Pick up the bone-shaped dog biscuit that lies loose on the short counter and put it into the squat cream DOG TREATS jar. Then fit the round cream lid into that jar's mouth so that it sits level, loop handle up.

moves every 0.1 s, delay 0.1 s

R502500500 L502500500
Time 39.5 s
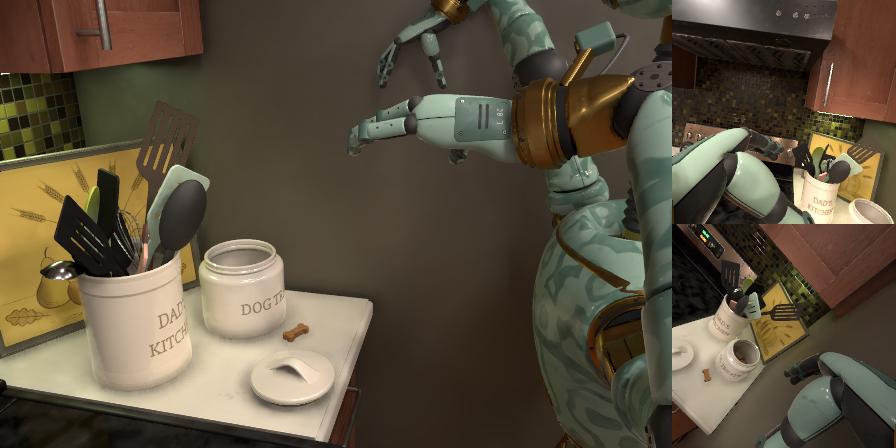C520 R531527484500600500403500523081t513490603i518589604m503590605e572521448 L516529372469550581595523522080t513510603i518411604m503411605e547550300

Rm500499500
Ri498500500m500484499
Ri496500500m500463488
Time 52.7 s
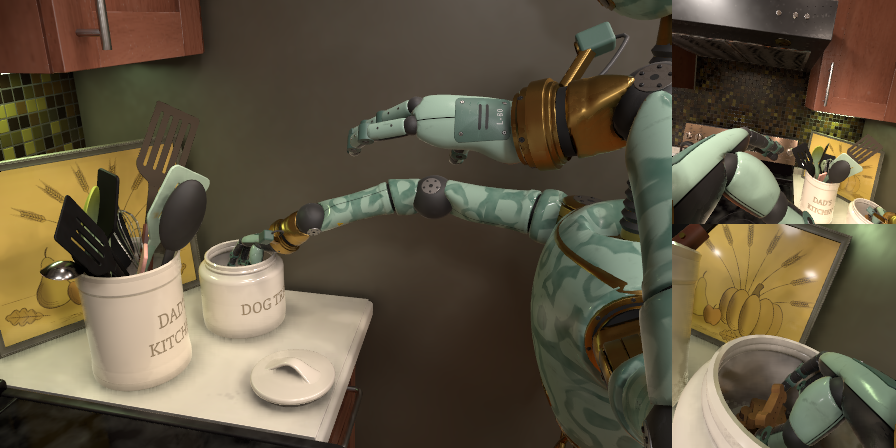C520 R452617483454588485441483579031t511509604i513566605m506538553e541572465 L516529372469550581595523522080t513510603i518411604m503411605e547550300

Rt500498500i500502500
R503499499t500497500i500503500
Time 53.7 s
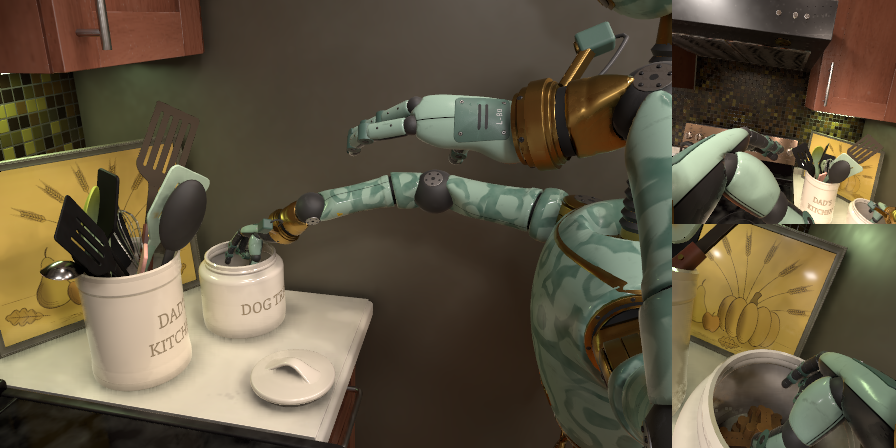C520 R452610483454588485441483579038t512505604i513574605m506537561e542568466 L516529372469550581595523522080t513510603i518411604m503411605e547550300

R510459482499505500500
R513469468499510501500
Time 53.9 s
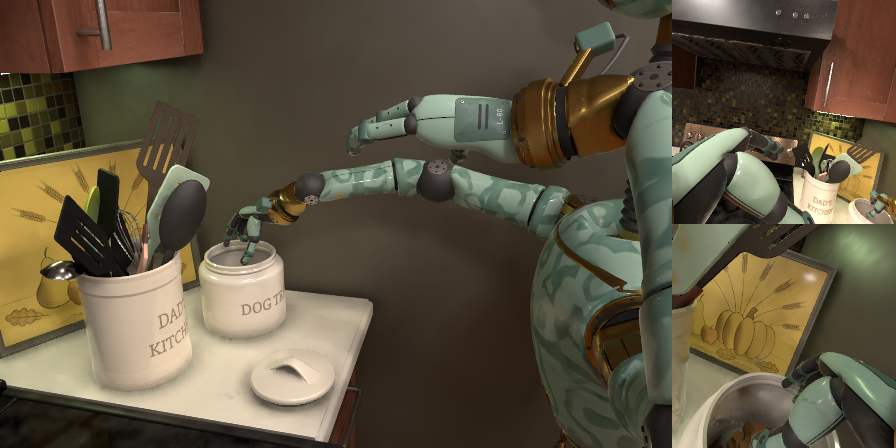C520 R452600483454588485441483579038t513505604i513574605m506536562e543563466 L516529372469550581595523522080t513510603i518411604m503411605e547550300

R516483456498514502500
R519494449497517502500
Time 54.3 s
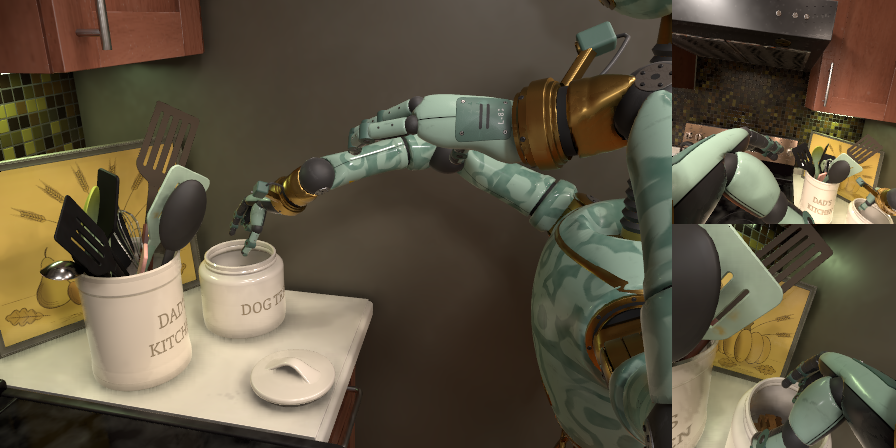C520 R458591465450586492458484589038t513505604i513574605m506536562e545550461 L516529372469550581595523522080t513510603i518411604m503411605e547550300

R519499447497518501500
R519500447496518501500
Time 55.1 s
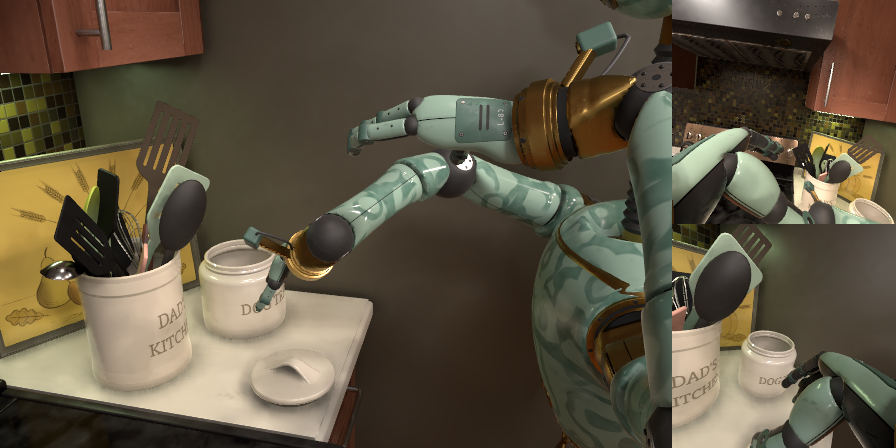C520 R475596426447583515512491599038t513505604i513574605m506536562e539552430 L516529372469550581595523522080t513510603i518411604m503411605e547550301

R530541496497517502500
R528538499497515501500
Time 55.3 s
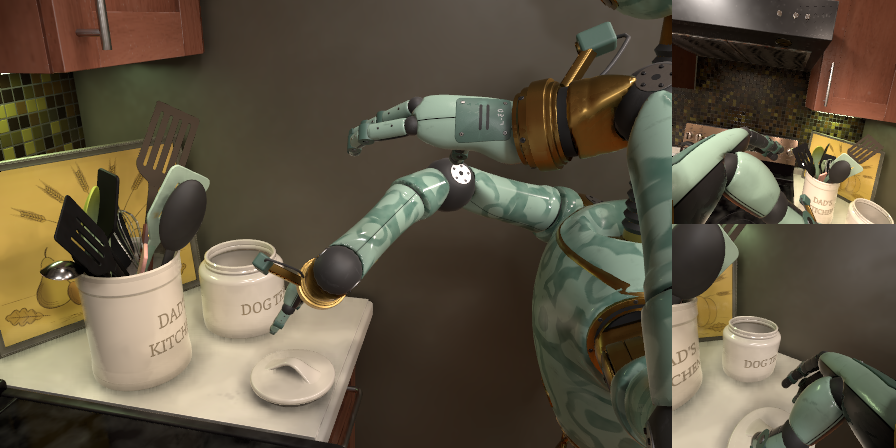C520 R481605424448583520526493596038t513505604i513574605m506536562e538556428 L516529372469550581595523522080t513510603i518411604m503411605e547549301

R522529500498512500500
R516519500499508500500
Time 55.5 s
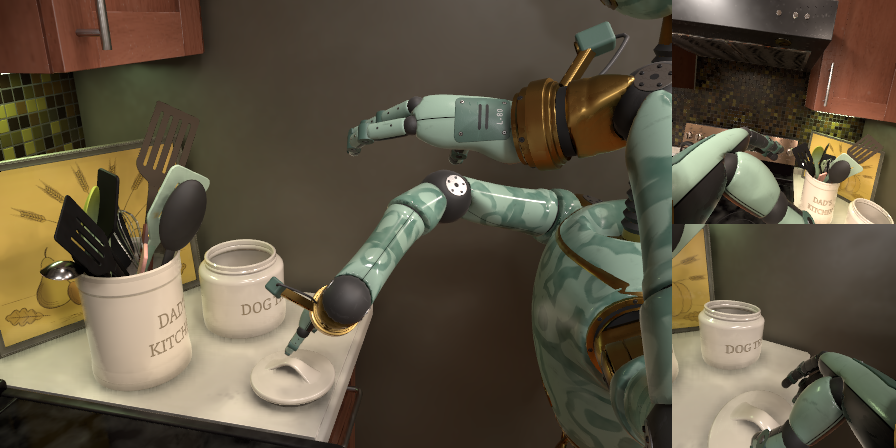C520 R487613424449583525537495593038t513505604i513574605m506536562e537560427 L516529372469550581595523522080t513510603i518411604m503411605e547549301

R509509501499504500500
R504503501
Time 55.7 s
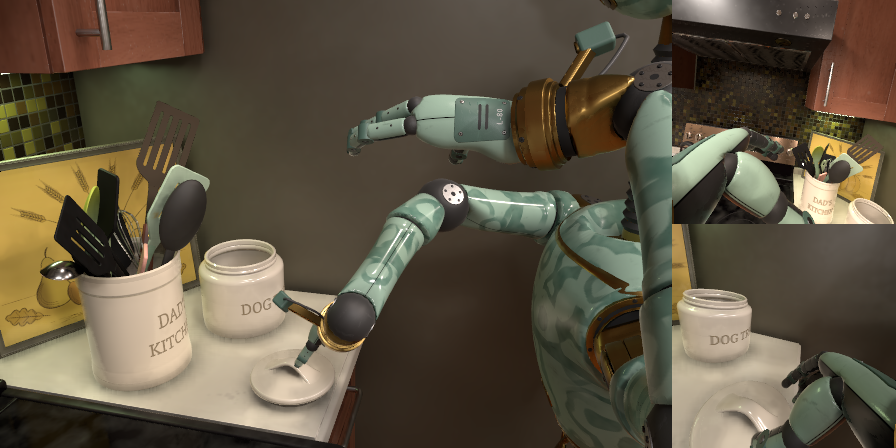C520 R490618424451583527543496590038t513505604i513574605m506536562e536562426 L516529372469550581595523522080t513510603i518411604m503411605e547550301

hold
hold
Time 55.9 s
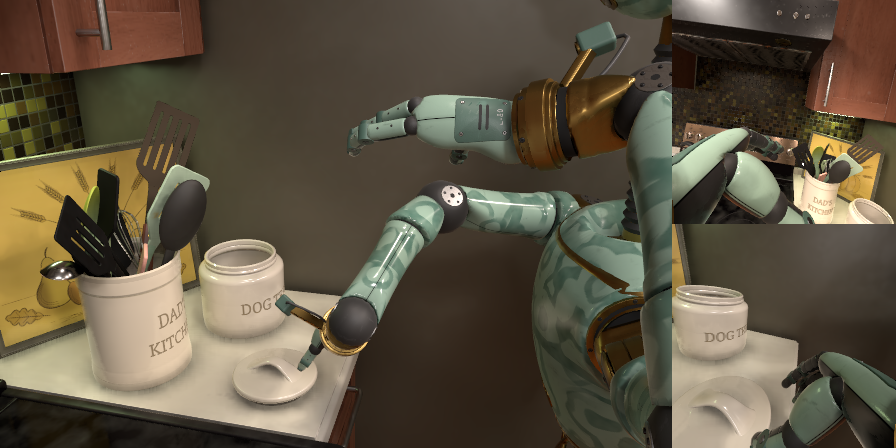C520 R491618424451583527544496590038t513505604i513574605m506536562e536562426 L516529372469550581595523522080t513510603i518411604m503411605e547550301

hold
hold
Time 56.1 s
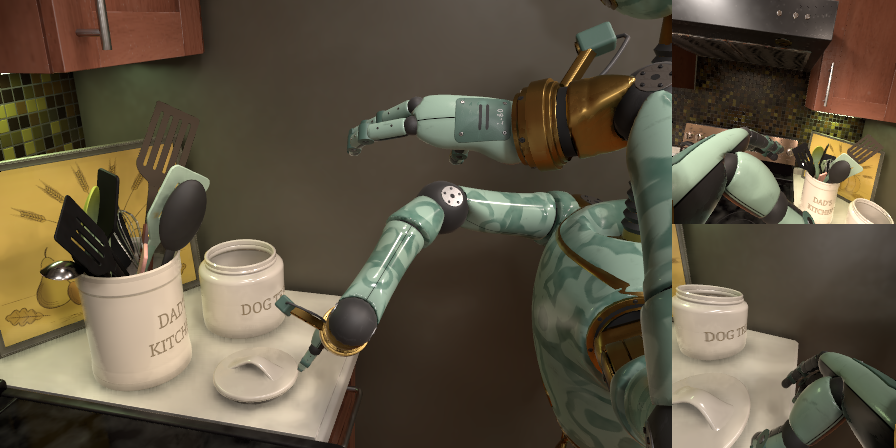C520 R491618424451583527544496590038t513505604i513574605m506536562e536563426 L516529372469550581595523522080t513510603i518411604m503411605e547550301

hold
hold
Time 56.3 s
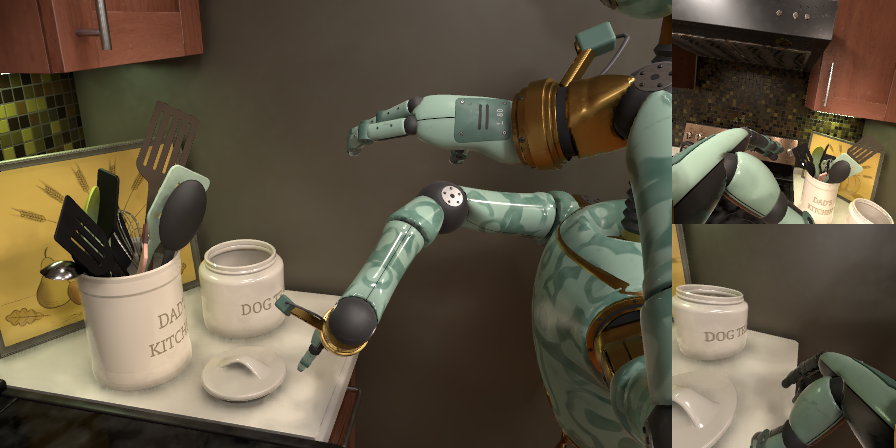C520 R491618424451583527544496590038t513505604i513574605m506536562e536563426 L516529372469550581595523522080t513510603i518411604m503411605e547550301

hold
R501499502498503501500t500505500i500495500
R500499503495507502500
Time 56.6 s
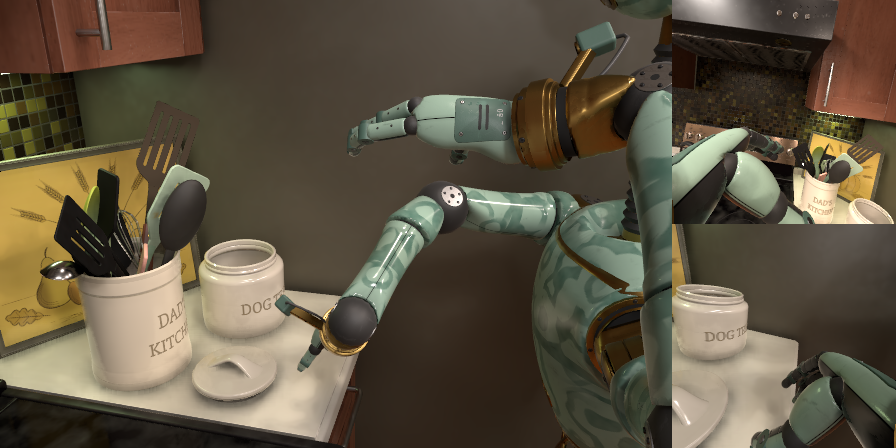C520 R491618424451583527544496590038t513505604i513574605m506536562e536563426 L516529372469550581595523522080t513510603i518411604m503411605e547550301

R499498504492510504500
R498498505491512504500t500504500i500496500
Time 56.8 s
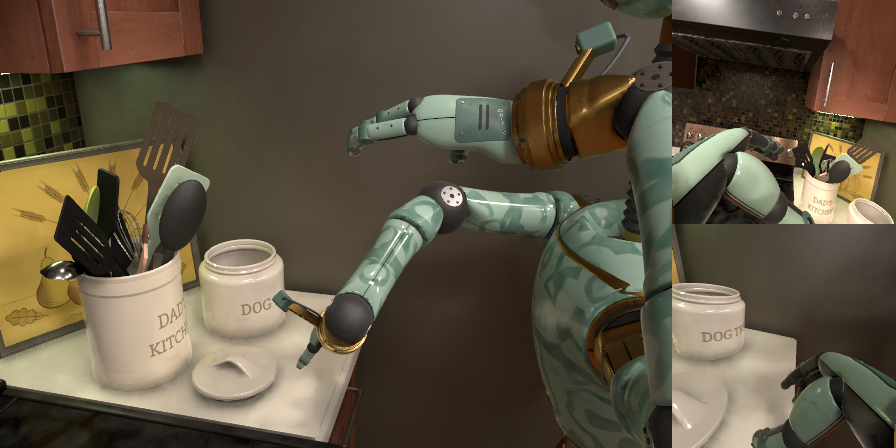C520 R490618424451583527548500588033t513508604i513570605m506536562e536563427 L516529372469550581595523522080t513510603i518411604m503411605e547550301

R497498505490514505500i500496500
R497498505489515505500i500498500
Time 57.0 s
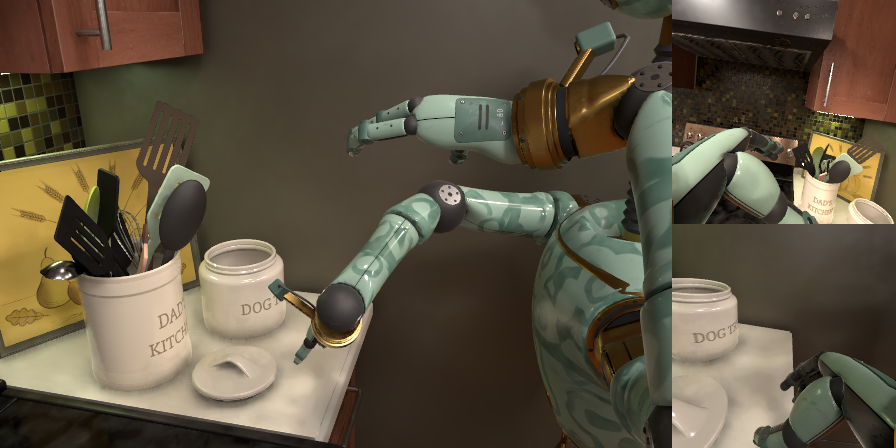C520 R489618425451583526556507583030t513510604i513569605m506536562e536563428 L516529372469550581595523522080t513510603i518411604m503411605e547550301

R498497505489515505500t500503500i500496500
R498498504489514505500t500501500i500501500
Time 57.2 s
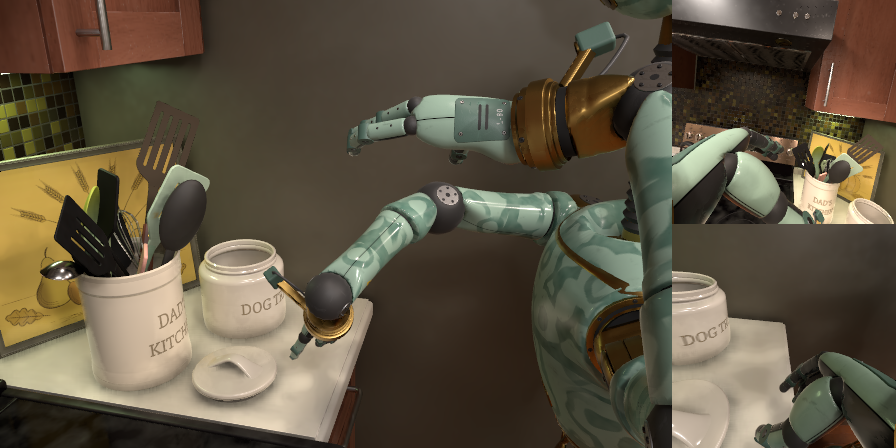C520 R488617425451584524565516575027t513511604i513566605m506536562e536564429 L516529372469550581595523522080t513510603i518411604m503411605e547550301

R498498504490514505500i500501500
R498498504490515505500t500499500
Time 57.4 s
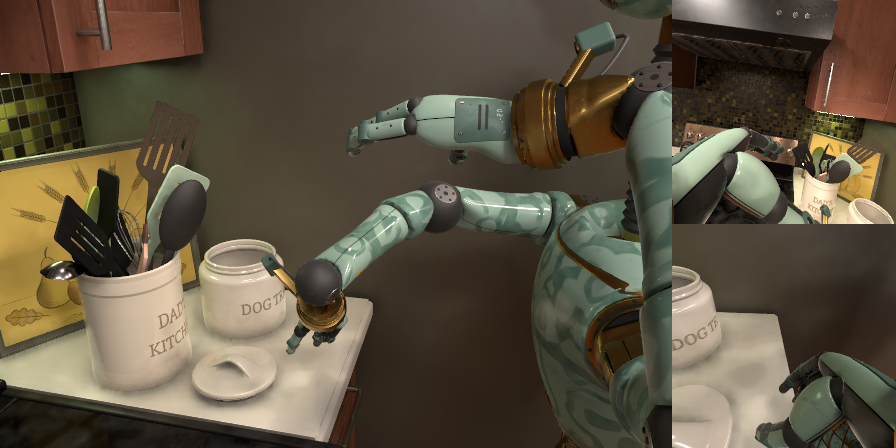C520 R487617426450584523572525565025t513513604i513565605m506536562e535564430 L516529372469550581595523522080t513510603i518411604m503411605e547550301

R498498505489515505500
R498498505489514505500
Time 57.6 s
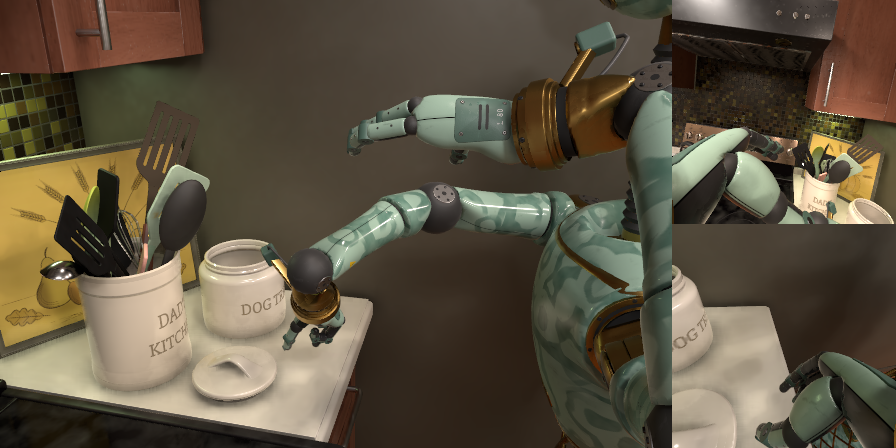C520 R486616427450584522577532555026t513513604i513567605m506536562e535564431 L516529372469550581595523522080t513510603i518411604m503411605e547550301

R498498504489514505500
R498499504489515505500
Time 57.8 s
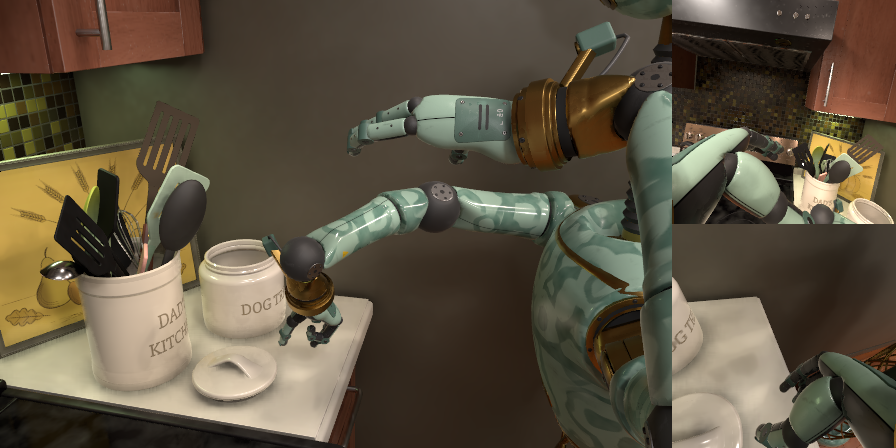C520 R485616427449584520582539543027t513512604i513567605m506536562e535564433 L516529372469550581595523522080t513510603i518411604m503411605e547550301

R499499504489515505500
R499499504490515505500
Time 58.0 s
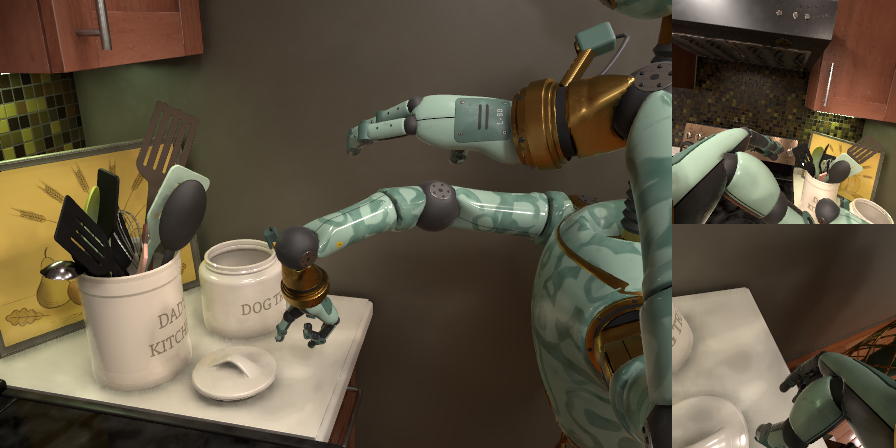C520 R484616428449584519584545530027t513512604i513567605m506536562e535565434 L516529372469550581595523522080t513510603i518411604m503411605e547550301

R498499503490514505500
R498499503489514505500
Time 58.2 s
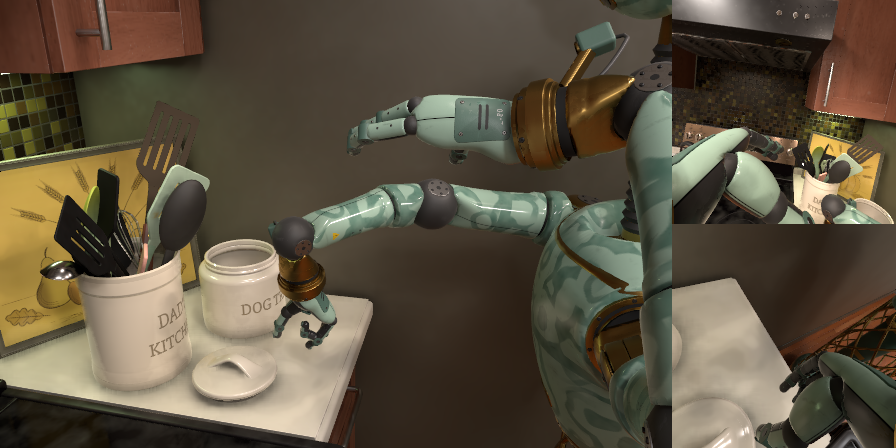C520 R483615429448583519585550517027t513512604i513567605m506536562e535565436 L516529372469550581595523522080t513510603i518411604m503411605e547550301

R499499504489515505500
R499499504489515505500
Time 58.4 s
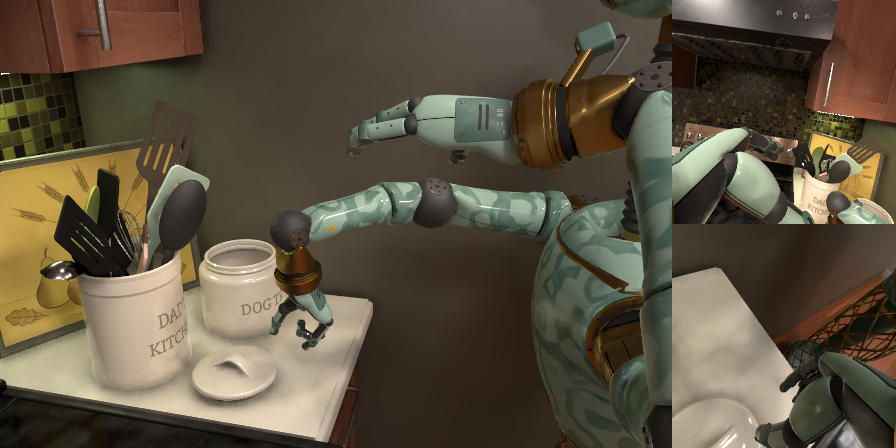C520 R482615429447583517584554503027t513512604i513567605m506536562e535565438 L516529372469550581595523522080t513510603i518411604m503411605e547550300

R499499503489514505500
R499499503489514505500
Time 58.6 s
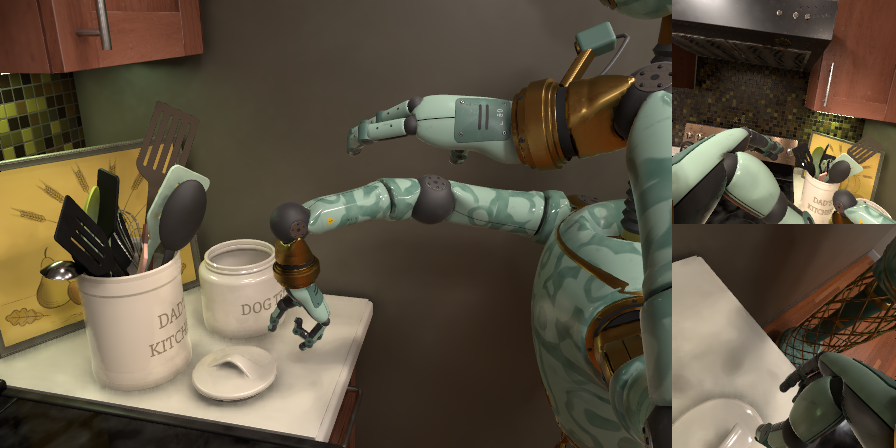C520 R481615429446582517582556489027t513512604i513567605m506536562e535564441 L516529372469550581595523522080t513510603i518411604m503411605e547550300

R498499503489515505500
R498499503489515504500
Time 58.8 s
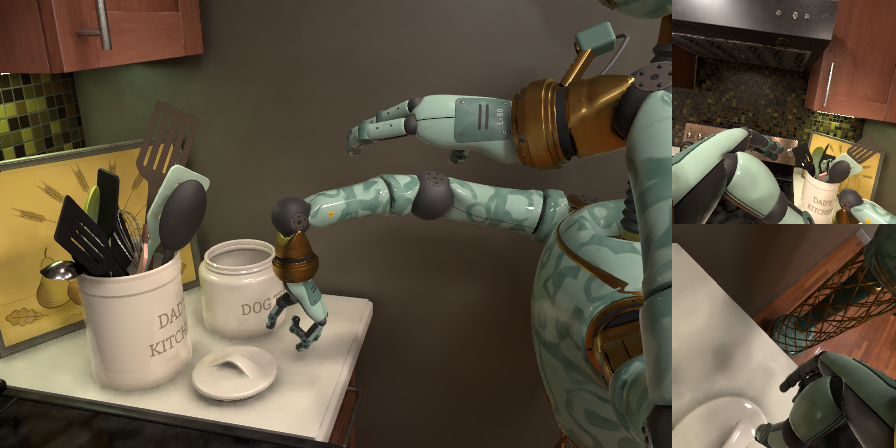C520 R480615430444582516578558476027t513512604i513567605m506536562e535564445 L516529372469550581595523522080t513510603i518411604m503411605e547550300

R498500503490514504500
R498500503490514505500
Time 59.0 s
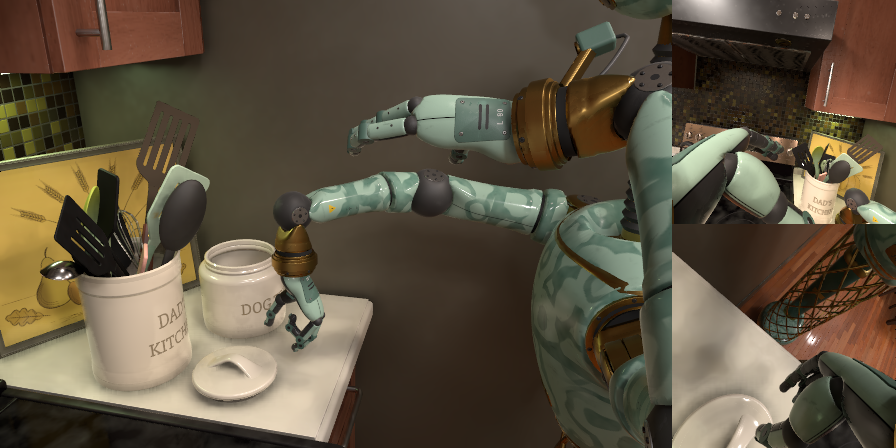C520 R478614430444581516572558462027t513512604i513567605m506536562e536564448 L516529372469550581595523522080t513510603i518411604m503411605e547550300

R498499502489515505500
R498499502489515505500
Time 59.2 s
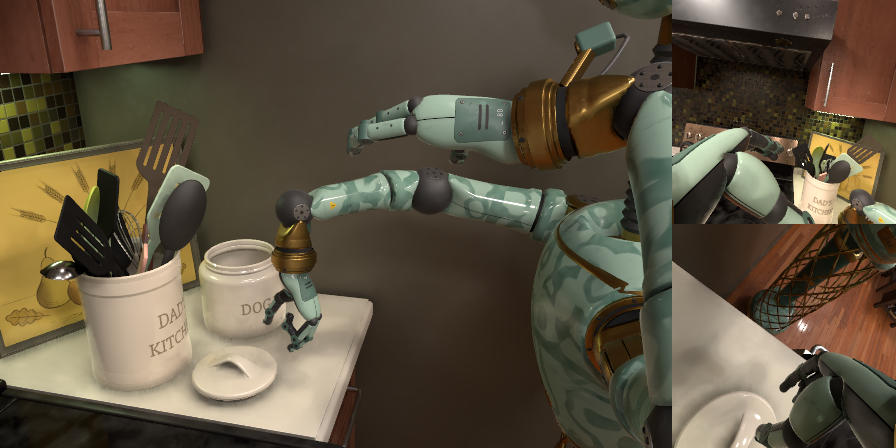C520 R477615431443580516566557450027t513512604i513567605m506536562e537564451 L516529372469550581595523522080t513510603i518411604m503411605e547550300

R498500503489514505500
R498500503489514505500
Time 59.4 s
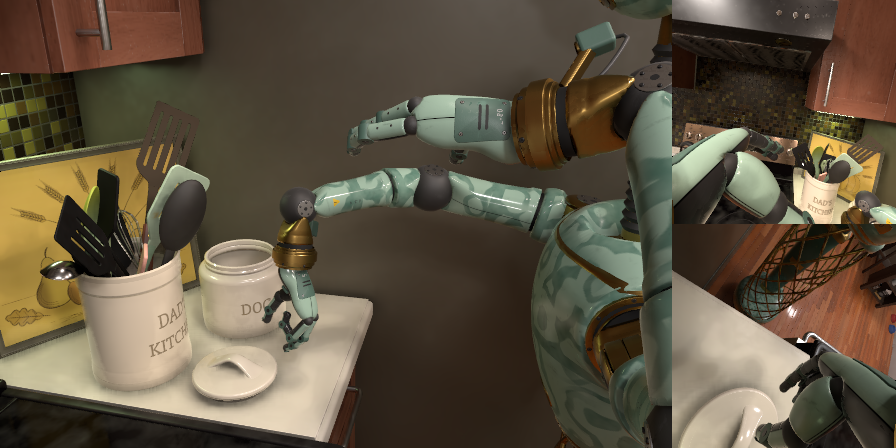C520 R476614431442580516557554438027t513512604i513567605m506536562e538564455 L516529372469550581595523522080t513510603i518411604m503411605e547550300

R497500502489515505500
R497500502489515505500
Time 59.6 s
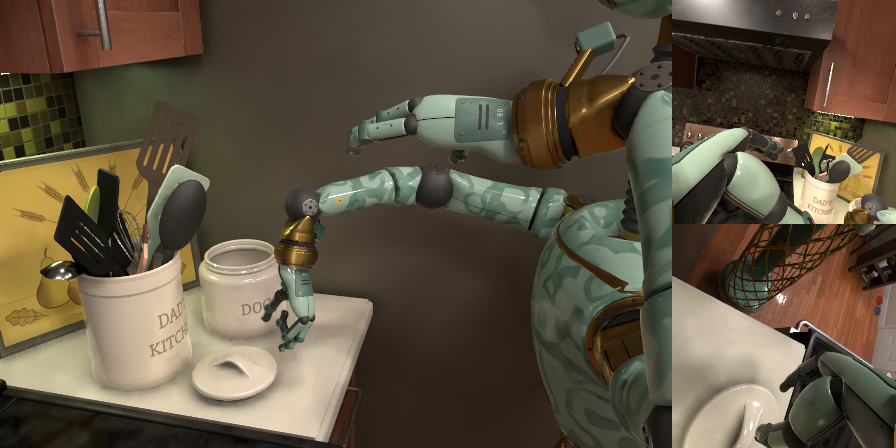C520 R475614432440579516548551428027t513512604i513567605m506536562e539564459 L516529372469550581595523522080t513510603i518411604m503411605e547550300

R497500502489515505500
R497500502490514505500
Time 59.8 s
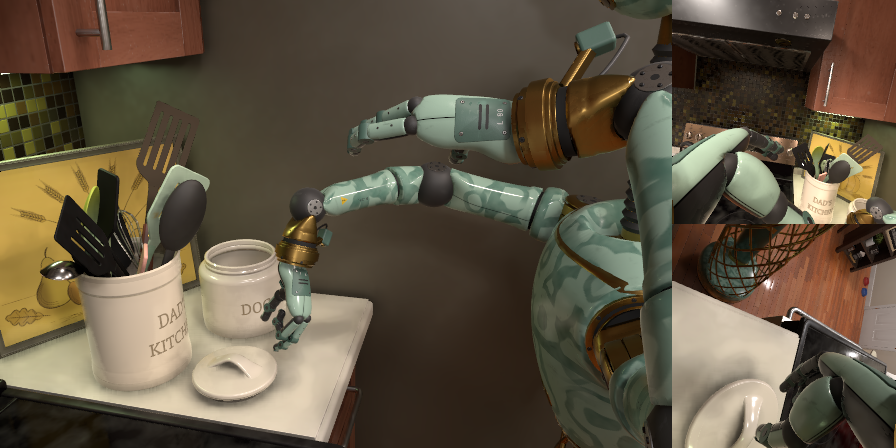C520 R474614432440578516537546419027t513512604i513567605m506536562e540565462 L516529372469550581595523522080t513510603i518411604m503411605e547550300

R497500502490514505500
R497500501489515505500
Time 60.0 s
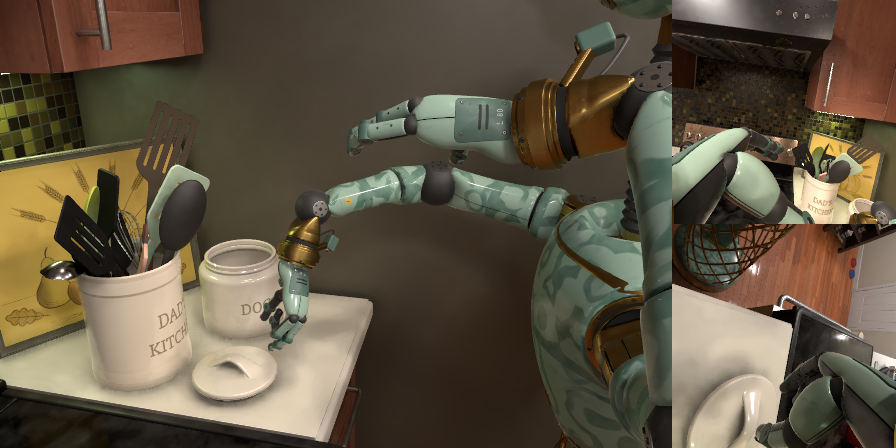C520 R473614432439577517526540412027t513512604i513567605m506536562e542565465 L516529372469550581595523522080t513510603i518411604m503411605e547550300

R497500501489515505500
R496500502489514505500
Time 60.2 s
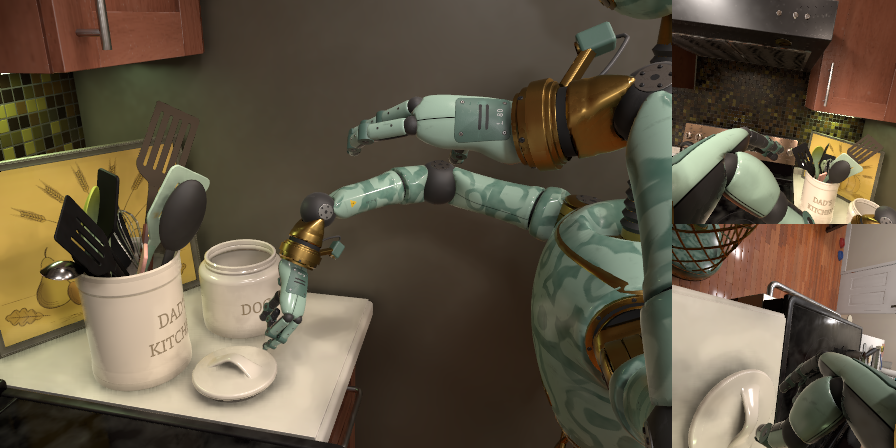C520 R472614432438576518515534407027t513512604i513567605m506536562e543566467 L516529372469550581595523522080t513510603i518411604m503411605e547550300

R496501502489514505500
R496501501489515505500
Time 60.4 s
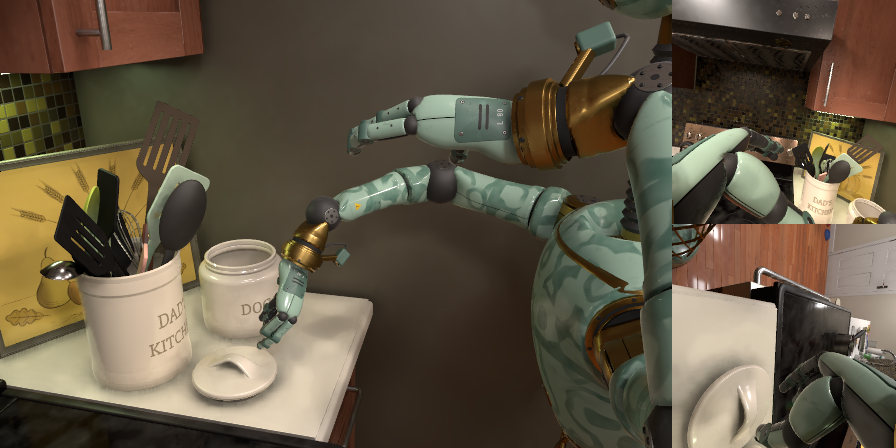C520 R470614433437575518503526404027t513512604i513567605m506536562e544566469 L516529372469550581595523522080t513510603i518411604m503411605e547550300

R496500501489515505500
R496500501490514505500
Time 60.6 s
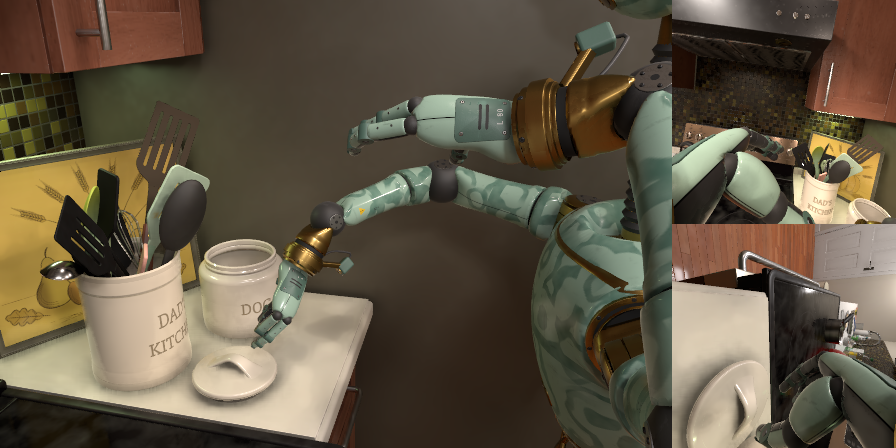C520 R469615433436575519491518402027t513512604i513567605m506536562e545566470 L516529372469550581595523522080t513510603i518411604m503411605e547550300

R496500501490514505500
R496500501491513504500e499488494
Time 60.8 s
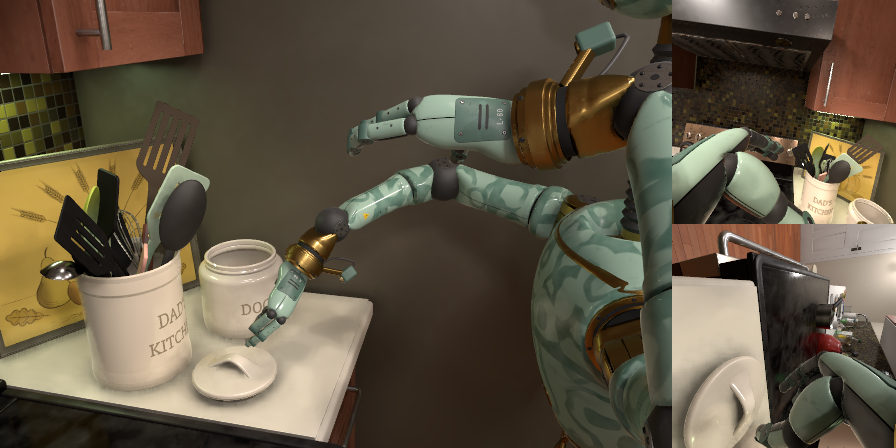C520 R467615433436574521480510403027t513512604i513567605m506536562e546565471 L516529372469550581595523522080t513510603i518411604m503411605e547550300

R498501500493510503500e497486490
R500500500495507503500
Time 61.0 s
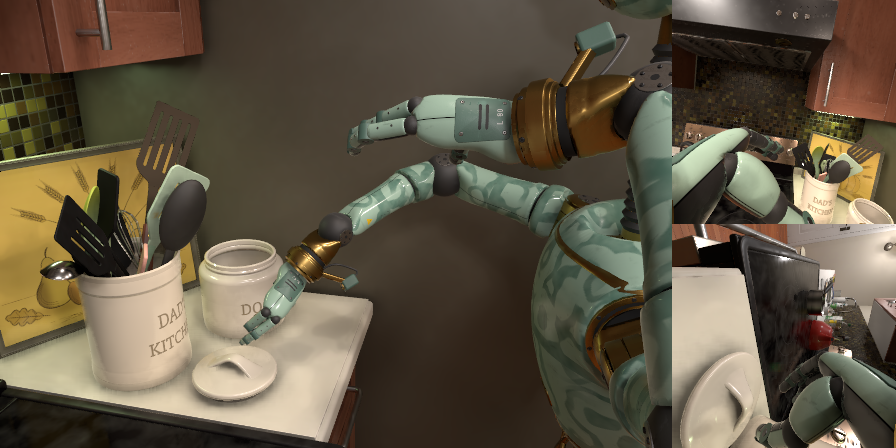C520 R466615433436574522470502405027t513512604i513567605m506536562e546563470 L516529372469550581595523522080t513510603i518411604m503411605e547550300

R502500500497504502500
hold
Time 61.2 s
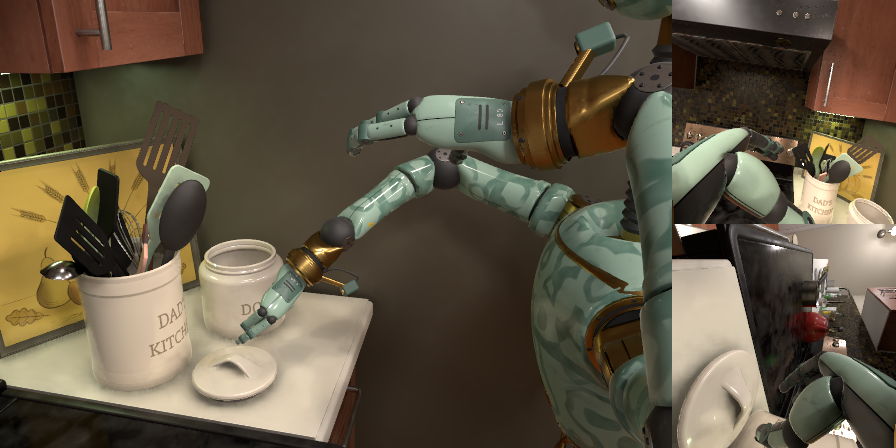C520 R465615434435573523465498406027t513512604i513567605m506536562e545559468 L516529372469550581595523522080t513510603i518411604m503411605e547550300

hold
hold
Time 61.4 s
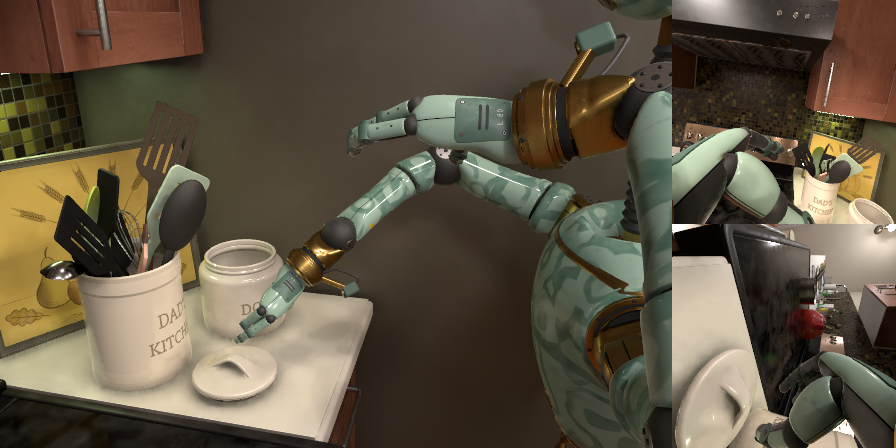C520 R465615434435573523464497407027t513512604i513567605m506536562e545558467 L516529372469550581595523522080t513510603i518411604m503411605e547550300

hold
R496509499
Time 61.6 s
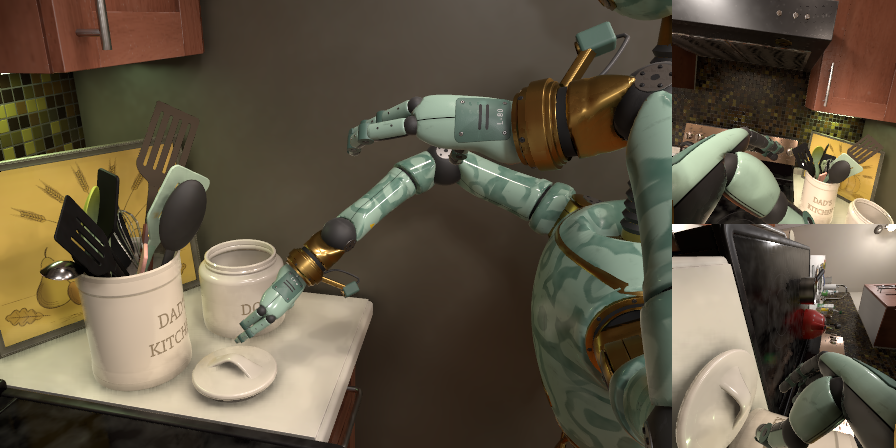C520 R465615434435573523464497407027t513512604i513567605m506536562e545558467 L516529372469550581595523522080t513510603i518411604m503411605e547550300

R490519498
R489523499
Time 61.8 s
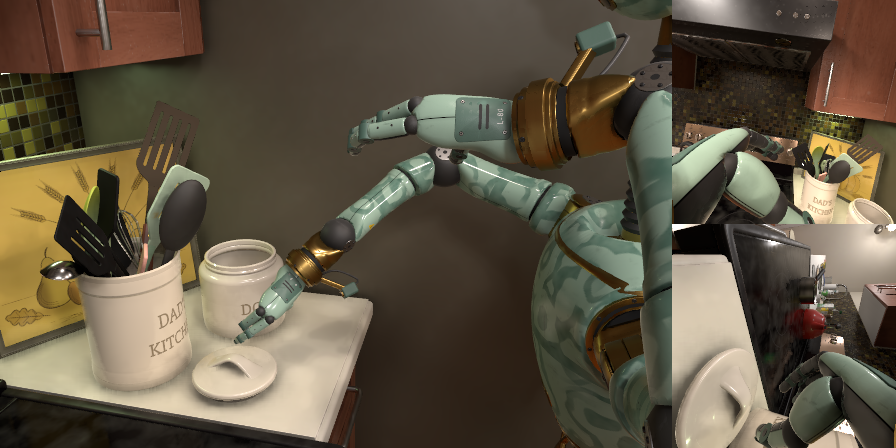C520 R464616433435573523464497407027t513512604i513567605m506536562e544560467 L516529372469550581595523522080t513510603i518411604m503411605e547550300

R491522499
R495520500
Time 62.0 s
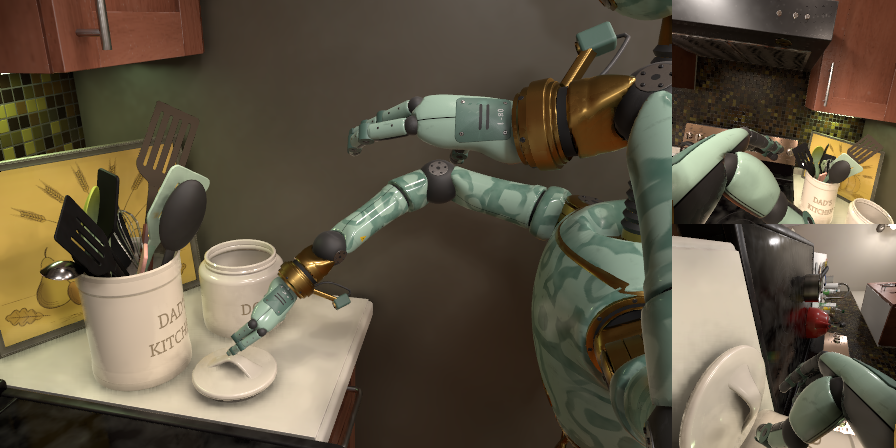C520 R461621433436573523464497407027t513512604i513567605m506536562e542567466 L516529372469550581595523522080t513510603i518411604m503411605e547550300

R498517502
R501510501
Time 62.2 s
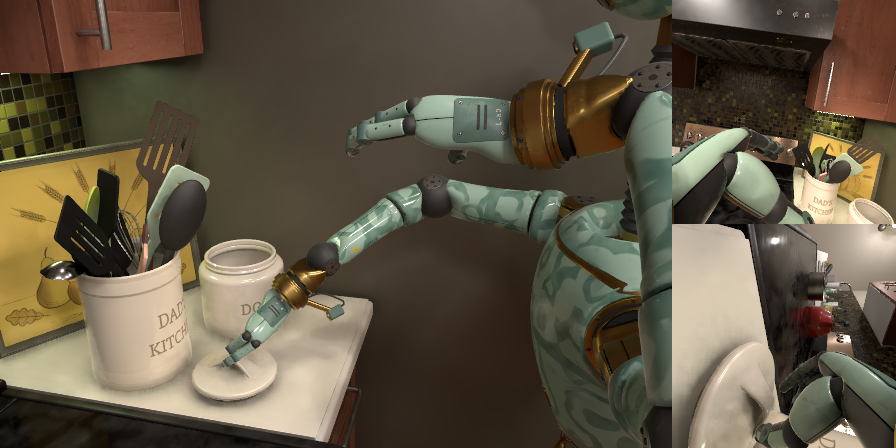C520 R459626433436573523464497407027t513512604i513567605m506536562e541572465 L516529372469550581595523522080t513510603i518411604m503411605e547550300

hold
R503499500500500500500
